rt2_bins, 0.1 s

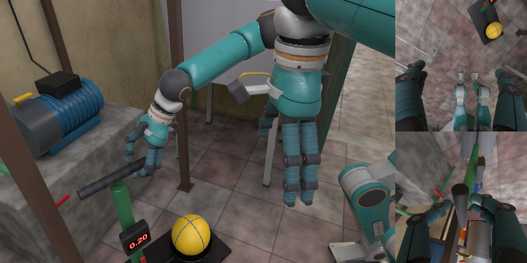R 783 -108 555, 50 10 -86, -56 80 -23, 35, tips 0 -27 145, 12 25 146, -12 25 146. L 520 116 746, 0 0 -100, 0 -100 0, 126, tips 0 75 145, 12 -74 147, -12 -74 147. Camera 668 408 1009, -7 -82 -57, -99 10 -2

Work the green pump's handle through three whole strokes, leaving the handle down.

0 128 128 128 128 128 128 202 128 128 128 128 128 128 128 128 128 128 128 128 128 128 128 0 128 128 128 128 128 128 128 128 128
